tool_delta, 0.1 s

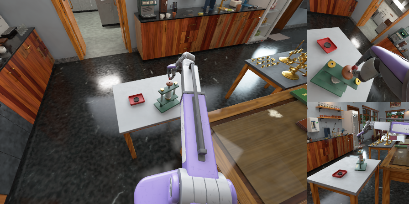R 129 603 774, -1 100 -1, -56 0 83, 0, tips 14 35 122, 16 62 122, 7 33 70, -8 29 64, -17 31 56. Base. Head -12 49. Camera 920, 0 75 66, 100 0 0

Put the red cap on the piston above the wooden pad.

R498500515500500500500t501512496i502488497m500499500r500500499l501499501 B500500500
